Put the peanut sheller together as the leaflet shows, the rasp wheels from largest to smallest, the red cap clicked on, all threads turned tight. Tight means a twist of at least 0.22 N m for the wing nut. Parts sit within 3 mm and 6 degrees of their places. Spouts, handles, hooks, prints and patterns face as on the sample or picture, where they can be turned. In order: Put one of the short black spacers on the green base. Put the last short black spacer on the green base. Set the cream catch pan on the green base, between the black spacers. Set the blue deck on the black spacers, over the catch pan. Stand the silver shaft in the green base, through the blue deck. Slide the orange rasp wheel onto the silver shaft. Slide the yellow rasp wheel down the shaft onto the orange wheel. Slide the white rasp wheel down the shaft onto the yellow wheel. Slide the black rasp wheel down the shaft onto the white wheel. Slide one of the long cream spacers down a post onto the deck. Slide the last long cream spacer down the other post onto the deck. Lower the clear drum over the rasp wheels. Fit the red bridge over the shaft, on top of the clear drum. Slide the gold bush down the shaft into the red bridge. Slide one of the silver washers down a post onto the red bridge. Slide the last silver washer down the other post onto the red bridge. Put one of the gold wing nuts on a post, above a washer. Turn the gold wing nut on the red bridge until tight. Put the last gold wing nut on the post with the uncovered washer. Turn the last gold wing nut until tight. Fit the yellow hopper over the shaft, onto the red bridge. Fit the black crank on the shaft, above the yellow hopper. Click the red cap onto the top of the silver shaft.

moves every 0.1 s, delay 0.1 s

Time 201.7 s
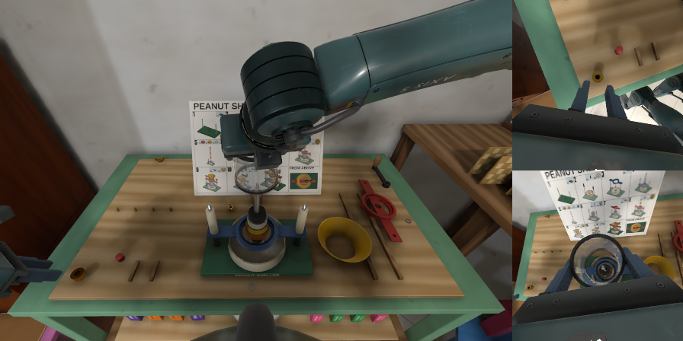C540 R496556336490574567599499515085e575499300 L387615309521591537586501448029e363544218 E500540

L500500500
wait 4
R500508499
R500517499500501501500
R500528500
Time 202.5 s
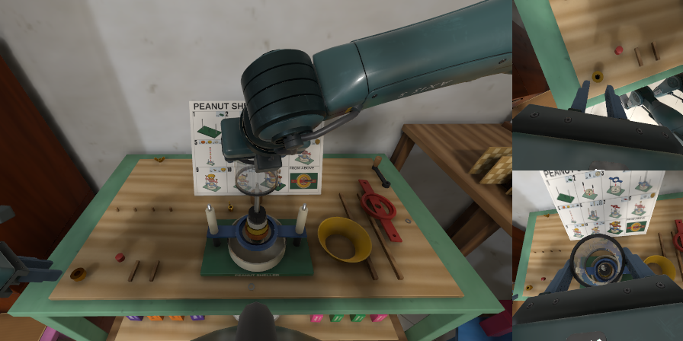C540 R496560336490574567599500515085e574501301 L387615309521591537586501448029e363544218 E500540

R500535500
R501541500e493518511
R501543500e491519511
R500544499e491523512
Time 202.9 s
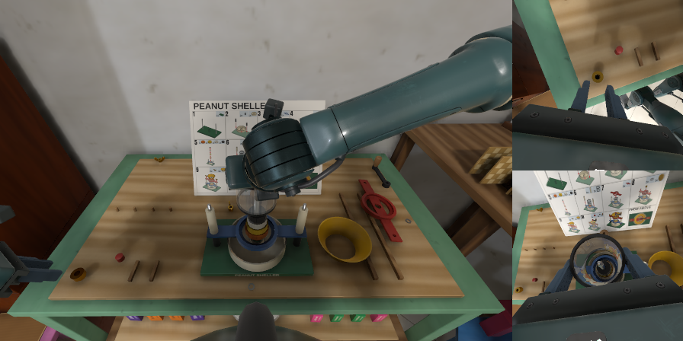C540 R496577336490574567599500515085e571509306 L387615309521591537586501448029e363544218 E500540

R500543499e491525512
R500539500e492523510
R500532500
R500524499
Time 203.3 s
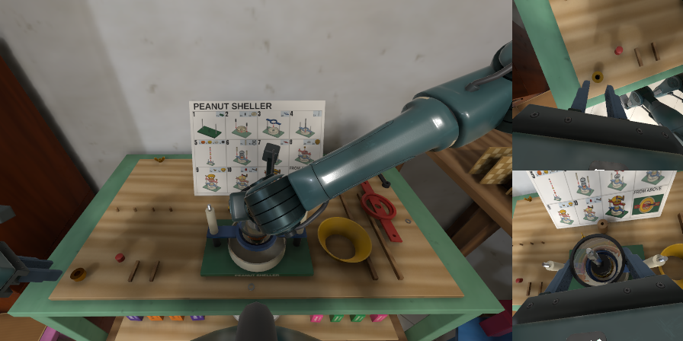C540 R496594336490574567599500515085e567519310 L387615309521591537586501448029e363544218 E500540

R500516499
R500510500
R500507500
R500504500
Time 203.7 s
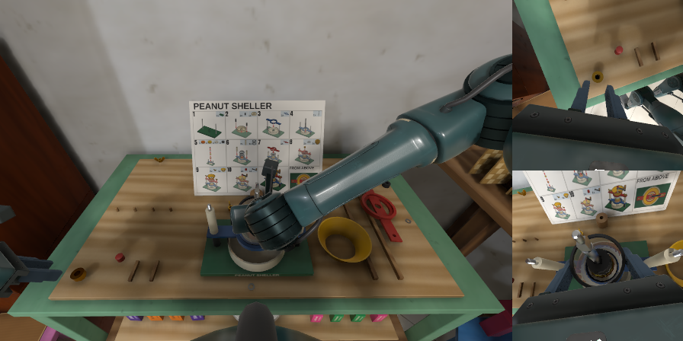C540 R496599336490574567599500515085e566523311 L387615309521591537586501448029e363544218 E500540

hold
hold
R500501500499500500511
hold
hold
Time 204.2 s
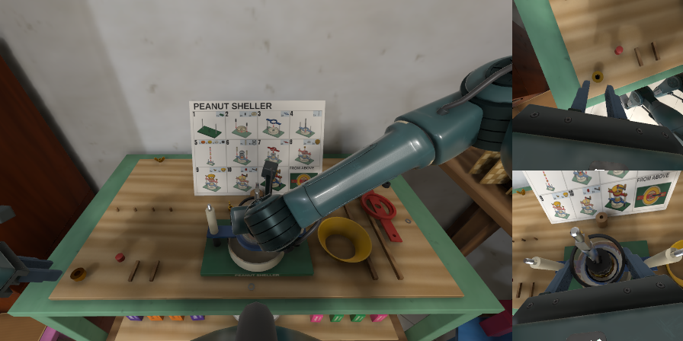C540 R496600336490574566599500515092e566523311 L387615309521591537586501448029e363544218 E500540

hold
hold
hold
R501494495
R503487489
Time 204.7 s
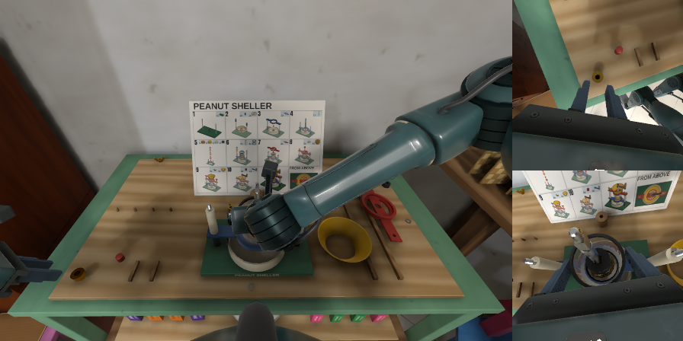C540 R496599335490574566599500515096e567523311 L387615309521591537586501448029e363544218 E500540

R507481485e506485495
R513479484e513482493
R528478487499502501500e530483487
R542480492498503502500e548485480
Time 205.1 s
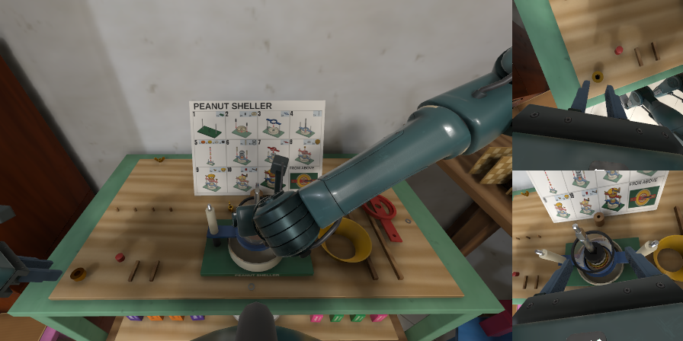C540 R503590328490574566599501514096e574516308 L387615309521591537586501448029e363544218 E500540

R550483497497503502500e558489472
R552487502496504502500e561493465
R552493509496505502500e559500461
R552499515496505502500e552508460
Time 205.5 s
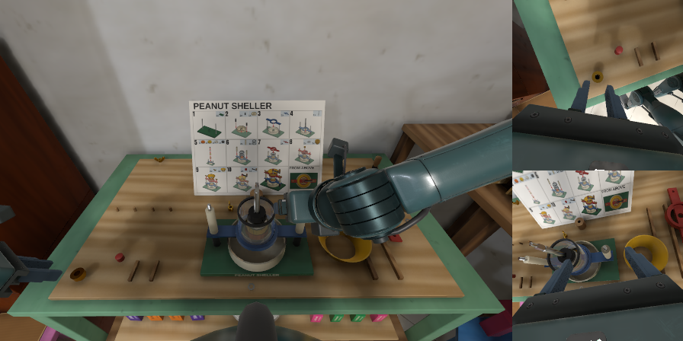C540 R522584328491577563600504509096e593513298 L387615309521591537586501448029e363544218 E500540

R550505521496504502500e544513462
R547509526497504502500
R546511528497505502500e529522471
R545512527496505502500e522522476
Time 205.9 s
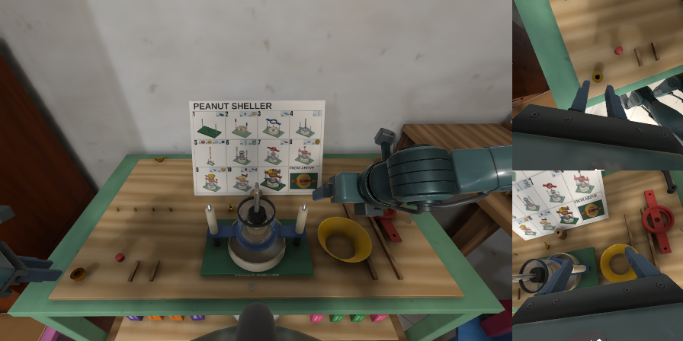C540 R546588339493580559600508501096e616521278 L387615309521591537586501448029e363544218 E500540

R545515526496505502500e516517480
R545518525497505502500e512518484
R544522523497505501500e510520488
R543525521497505501500e507514491
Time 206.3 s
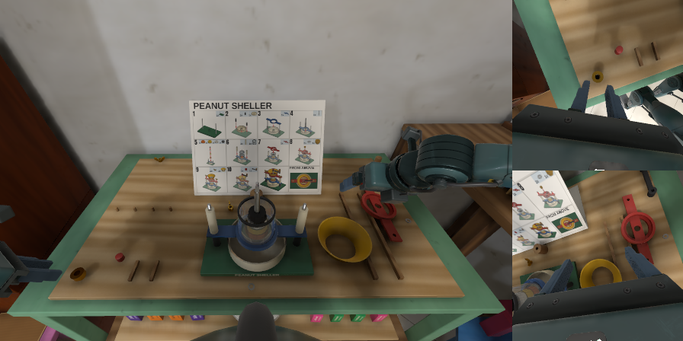C540 R566596350494584555599511493096e622529271 L387615309521591537586501448029e363544218 E500540

R542529518497505502500e503511496
R540531516497504502500e502510498
R538532514498504501500e501512500
R535530512498504501500e500514502
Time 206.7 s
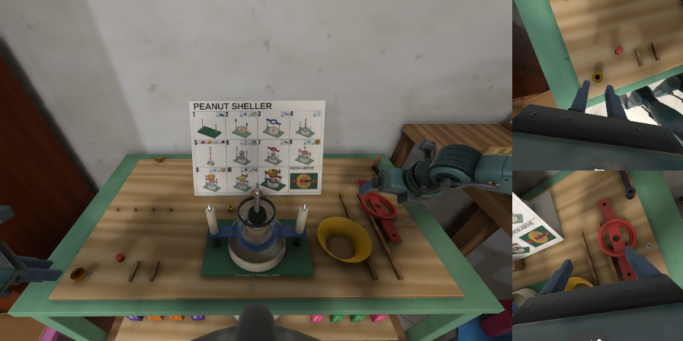C540 R584609357496586551598513486096e623534270 L387615309521591537586501448029e363544218 E500540

R526521509498503501500
R516513506499502500500
R507507503
hold
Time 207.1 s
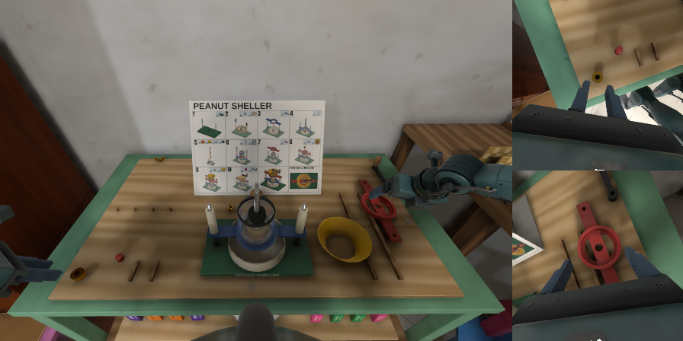C540 R592616360497587549598513483096e622536271 L387615309521591537586501448029e363544218 E500540

hold
hold
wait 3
R500505503500500500514
R499511506
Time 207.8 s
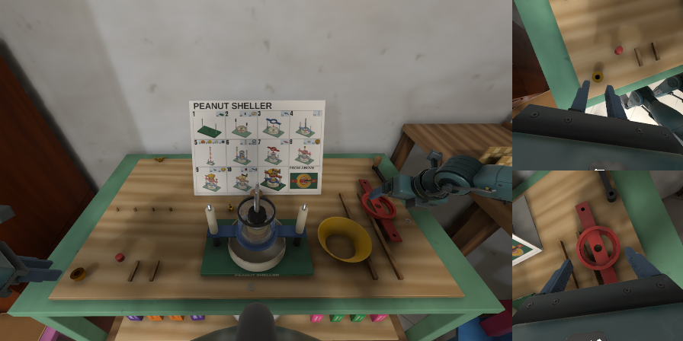C540 R592616360497587549598513483096e622537271 L387615309521591537586501448029e363544218 E500540

R499517509
R499520512
R499520511
R499516509
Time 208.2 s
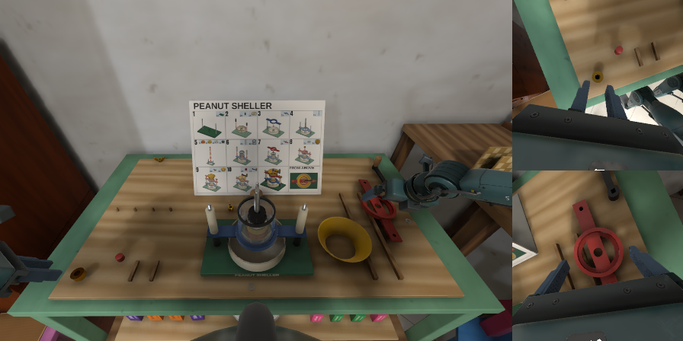C540 R592624364497587549598513483110e619540277 L387615309521591537586501448029e363544218 E500540

R499512507
R500509506
R500506503
hold
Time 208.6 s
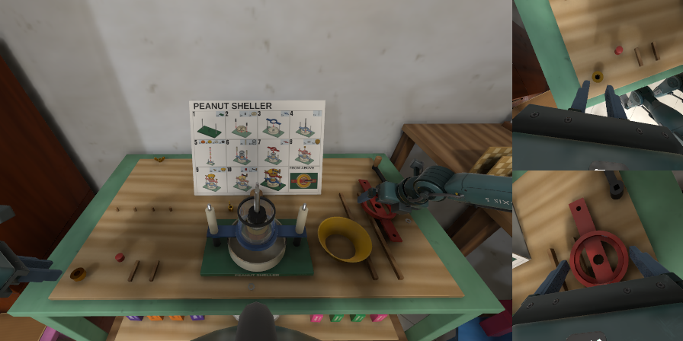C540 R591629367497587549598513483110e617542281 L387615309521591537586501448029e363544218 E500540

hold
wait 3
R501500500
hold
hold
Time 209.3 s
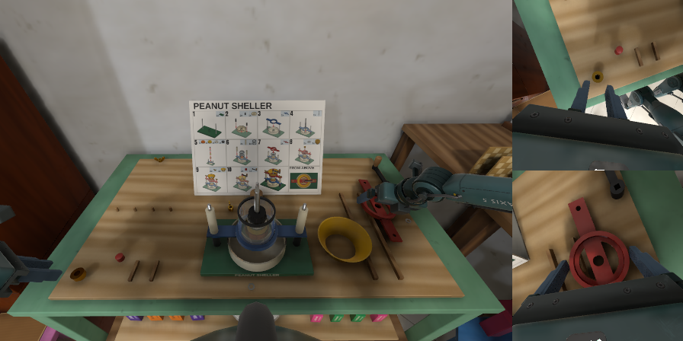C540 R592629367497587549598513483110e617542280 L387615309521591537586501448029e363544218 E500540

hold
R500500500500500500497
hold
hold
R500500500500500501497
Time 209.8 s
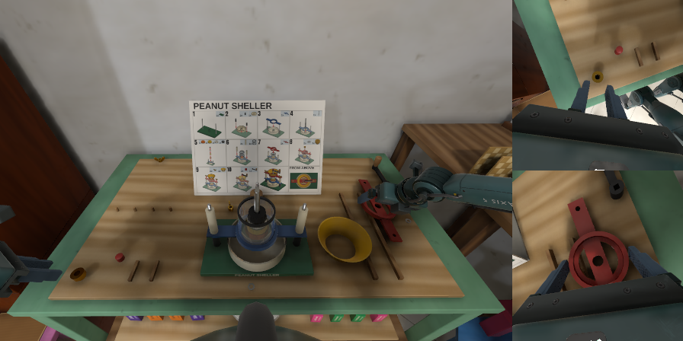C540 R592629367497587549598513483107e617542280 L387615309521591537586501448029e363544218 E500540

hold
R500500500500500500497
hold
hold
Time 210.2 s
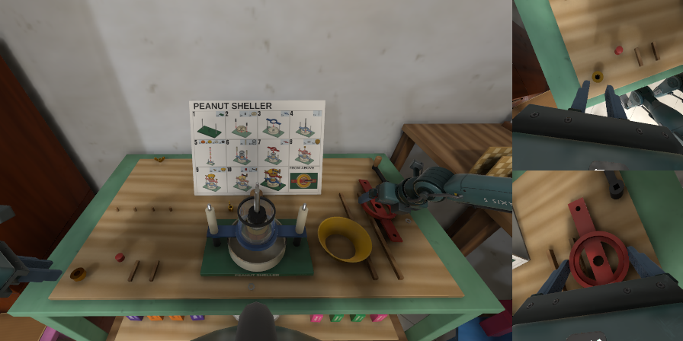C540 R591629367496587549598514483102e617542280 L387615309521591537586501448029e363544218 E500540

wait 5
R499500500
hold
hold
R500492500
R498483499500499499500e503490497
R488475497499495499500
R476471492498490498500
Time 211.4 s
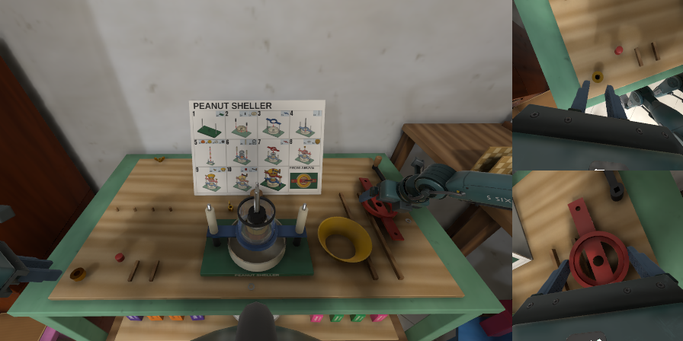C540 R590624366496587549598513484102e617538279 L387614309521591537586501448029e363544218 E500540

R466469489497486497500
R461470486497484497500
R458470485497483498500
R457470485498482498500e496485504
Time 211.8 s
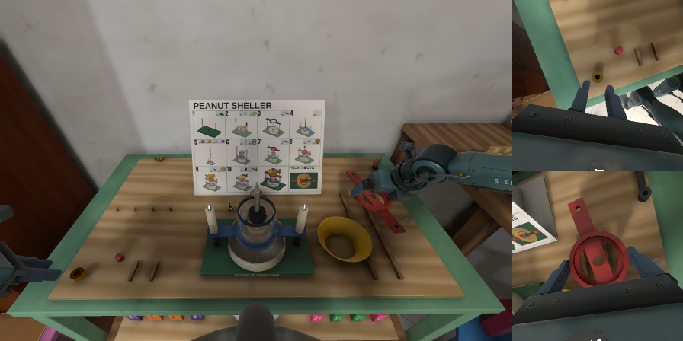C540 R578613362491589544600509502102e618534279 L387614309521591537586501448029e363544218 E500540

R457470486498482498500e493485508
R457471485498482498500e492487509
R457470485499482498500e491486509
R457470485499482499500e490487510
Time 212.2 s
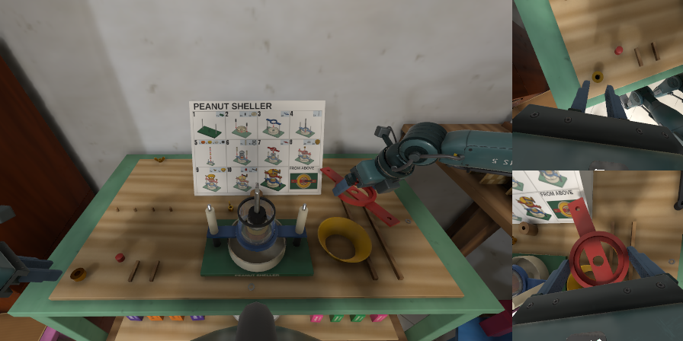C540 R557599355482591537595506531102e614527282 L387615309521591537586501448029e363544218 E500540

R457470486499482500500e489485510
R458470486499482500500
R458470485500482500500
R457470485501482500500
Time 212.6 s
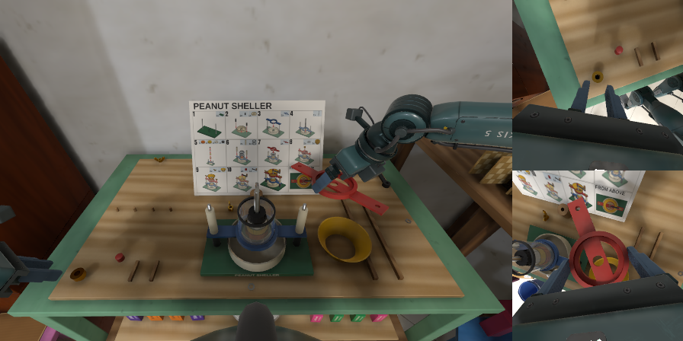C540 R538586349474592530583505556102e609521287 L387615309521591537586501448029e363544218 E500540

R457470485501482501500
R458471485501482501500
R461473486502482501500
R463476487502482502500
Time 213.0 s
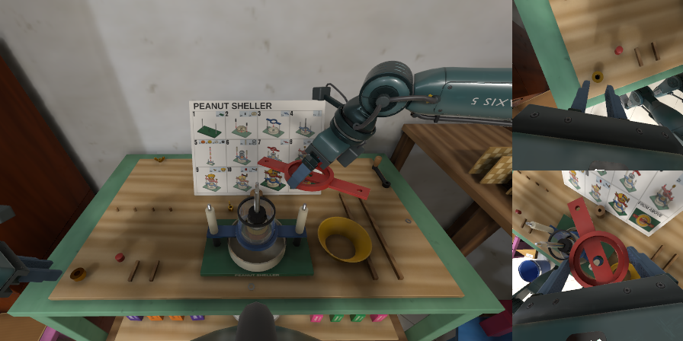C540 R520573342466591523564505576102e602516293 L387615309521591537586501448029e363544218 E500540

R466481488502482502500e484493510
R469486489502482502500e485495510
R472489490503482503500e487499509
R475493490504483503500
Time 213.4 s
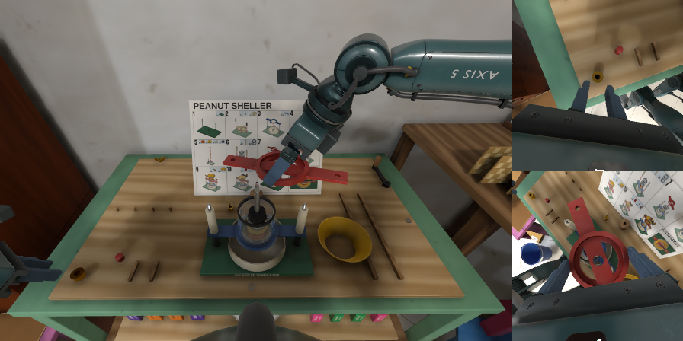C540 R505566338458590516541503591102e595515297 L387615309521591537586501448029e363544218 E500540

R478498492504484503500
R481502493503485504500
R489509496502491503500
R496513498501497501500
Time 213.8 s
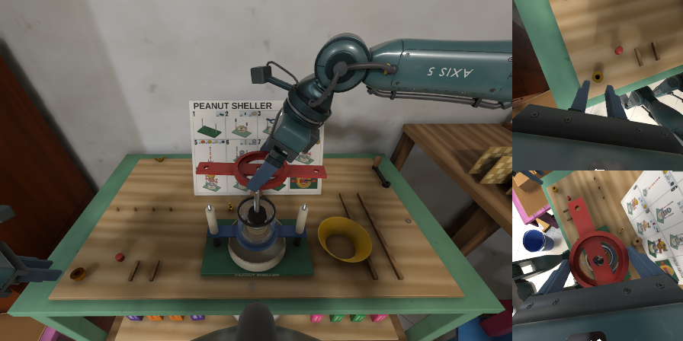C540 R496566334451587510519500598102e592518300 L387615309521591537586501448029e363544218 E500540

R500510499
hold
hold
hold
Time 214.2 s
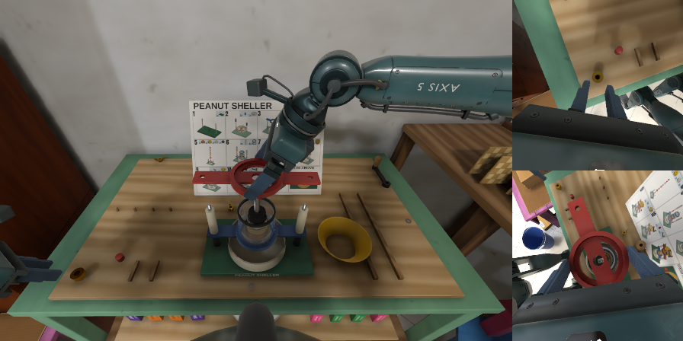C540 R496569334451587510518499598102e592519301 L387615309521591537586501448029e363544218 E500540

hold
hold
R500499501
hold
R500499500
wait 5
R501506500
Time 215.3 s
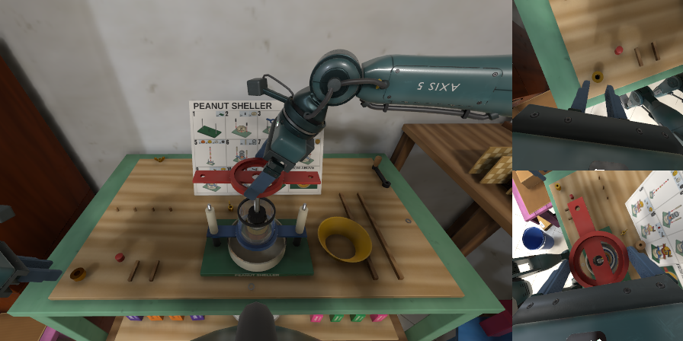C540 R496569334451587510518499598102e592519301 L387615309521591537586501448029e363544218 E500540

R501513500
R500523500
R500529499
R500530499
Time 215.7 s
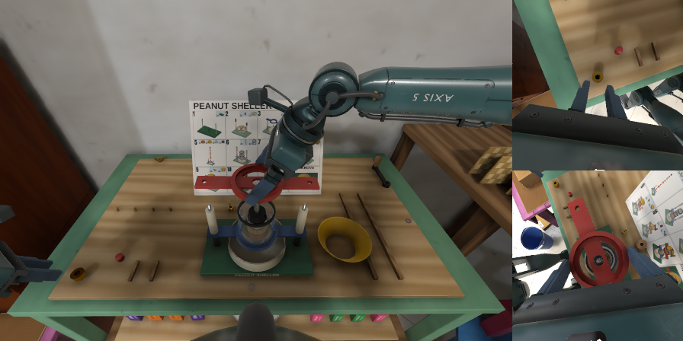C540 R496577334451587510518499598102e592523302 L387615309521591537586501448029e363544218 E500540

R500527499e498508503
R500520500
R501513500500500499500
R501508500
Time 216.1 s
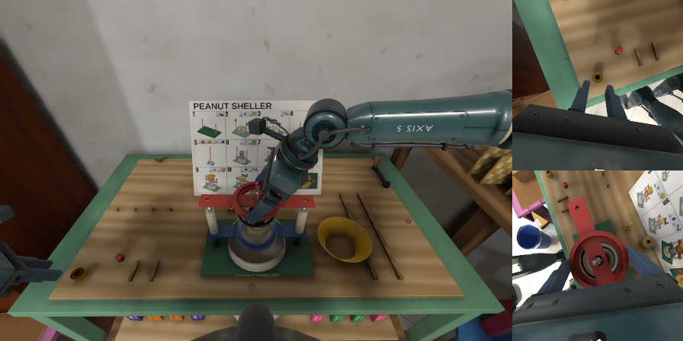C540 R496587334451587509518499598102e591526303 L387615309521591537586501448029e363544218 E500540

R500506500
hold
hold
hold
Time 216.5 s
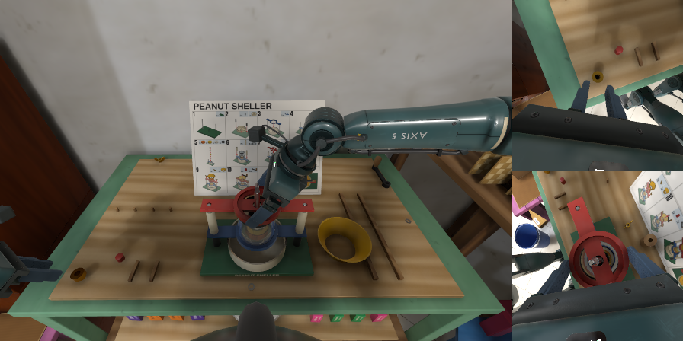C540 R496590334452587509518499598102e591527303 L387615309521591537586501448029e363544218 E500540

R500502499
R500505500
R500507500
R500506500
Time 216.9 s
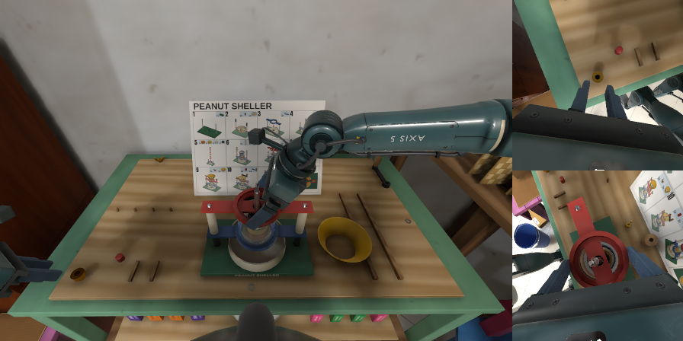C540 R496592334452587509518499598102e591528303 L387615309521591537586501448029e363544218 E500540

hold
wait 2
R500500500
R499500500
hold
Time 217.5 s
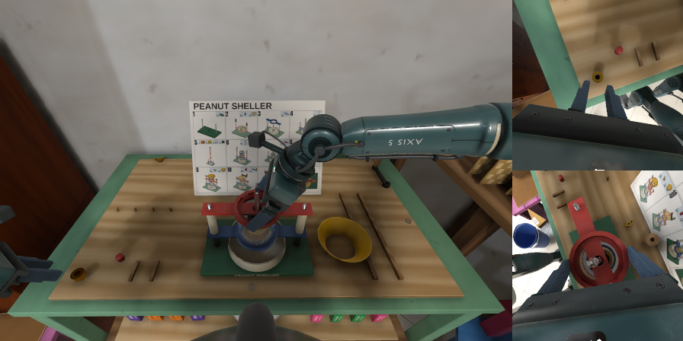C540 R496593334452587509518499598102e591529304 L387615309521591537586501448029e363544218 E500540

hold
hold
R500500500500500500508
hold
hold
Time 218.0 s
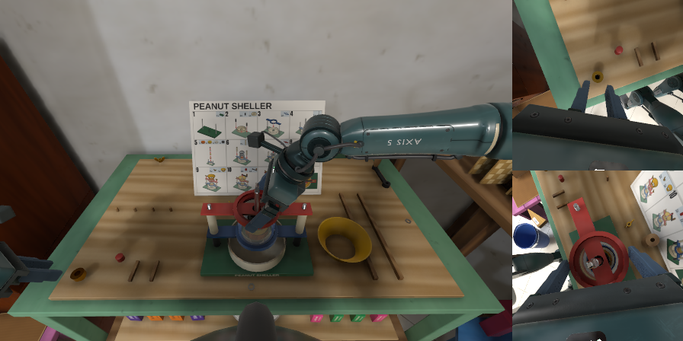C540 R495593334452587510518499598110e590529304 L387615309521591537586501448029e363544218 E500540

hold
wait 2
L501506502500500500511
L503512504
L504518507
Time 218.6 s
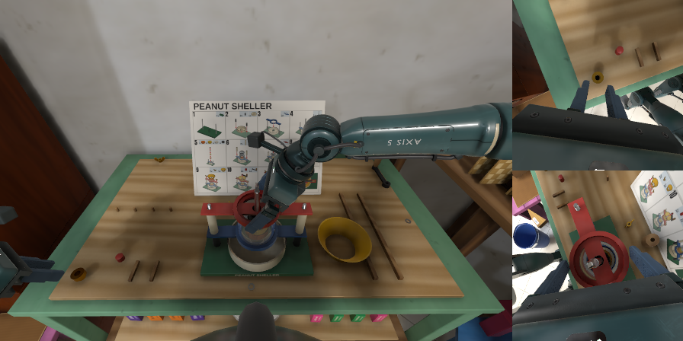C540 R496593334452587509518499598110e590529304 L388617310521591537586501448040e363544220 E500540

L505521509
L505520508
L504517506
L503513505
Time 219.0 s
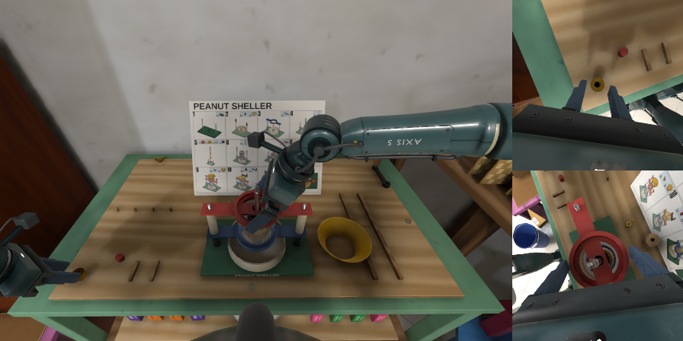C540 R496593334452587509518499598110e590529304 L390626313521591536586501448040e361543228 E500540

L503510504
L501506502
hold
hold
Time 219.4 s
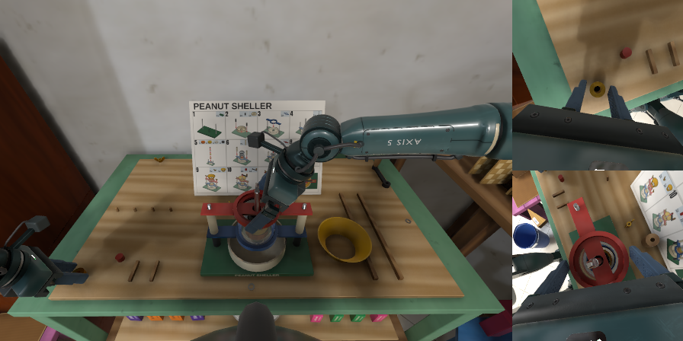C540 R496593334452587509518499598110e590529304 L390629314521591537586501448040e361542231 E500540

hold
L501500500500500500495
hold
L500500500
L500500500500500500495
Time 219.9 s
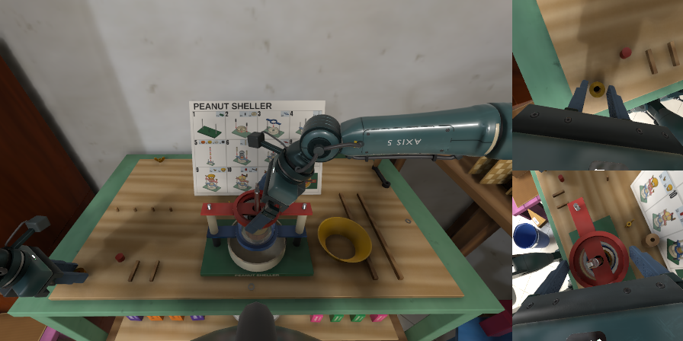C540 R496593334452587509518499598110e590529304 L391629314521591537586501448035e361542231 E500540

hold
L500499500500500500495
hold
L500500500500500500495
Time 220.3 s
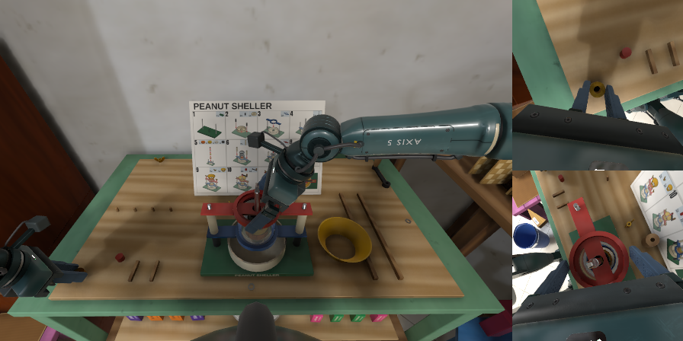C540 R496593334452587509518499598110e591529304 L391629314521591537586501448027e361542231 E500540

hold
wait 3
R504494499 L500492501500500500505
R508487499 L502483501
R514481499 L512476502
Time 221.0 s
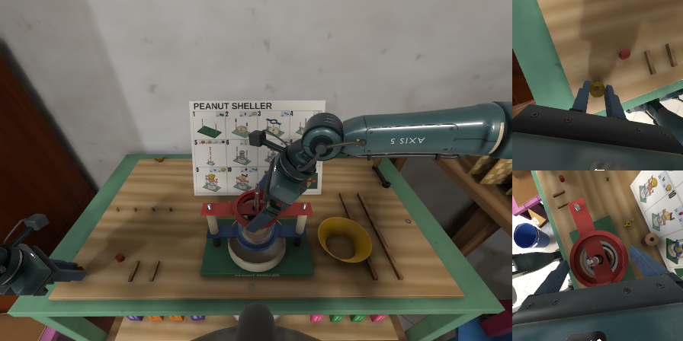C540 R497590334452587509518499598110e592527302 L391625314521591537586501448027e361542230 E500540

R520481500498502499500 L524474504500499500500
R532489503495507498500 L535474507500498500500
R543498507493511496500 L543474509500498500500
R549505510492514495500 L546474509500498500500
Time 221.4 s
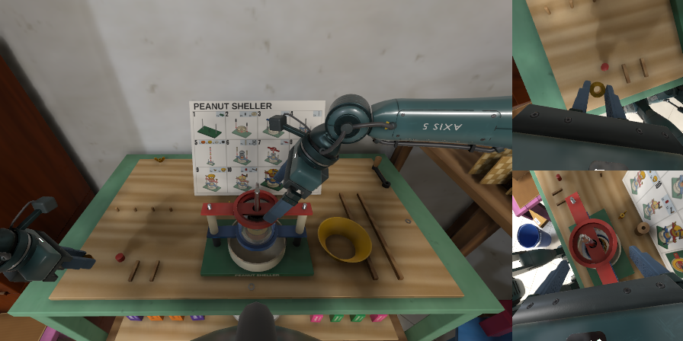C540 R511585335455589508527504596110e601526296 L405614317520591537587502450027e361541234 E500540

R550508511492515494500e519499483 L546474509500498500500
R550511510493514494500e518500483 L545474509500498500500
R550512510493514494500e516501484 L546474509500498499500
R549515509493515494500 L547474509500497499500
